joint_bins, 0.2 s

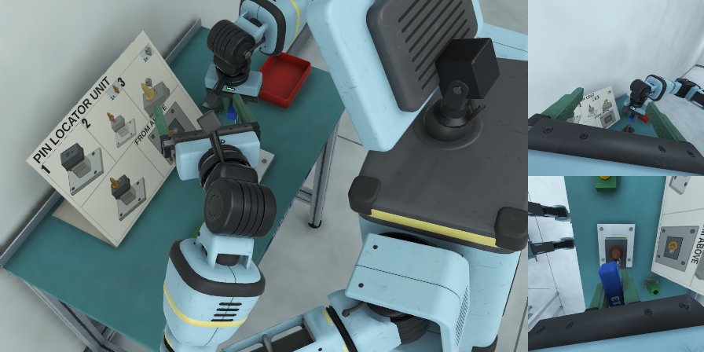R joints 104 26 -83 97 -89 98 -29, 463 -95 1072, 0 0 -100, 98 18 0, 20. L joints 85 49 -19 135 -102 73 25, 392 149 1387, 67 -71 -19, -74 -66 -14, 110. Torso joints 493. Base. Camera 87 589 2023, 22 -49 -84, -91 -41 0

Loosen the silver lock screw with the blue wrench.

130 127 125 127 130 128 43 0 128 128 128 128 128 128 128 255 128 128 128 128
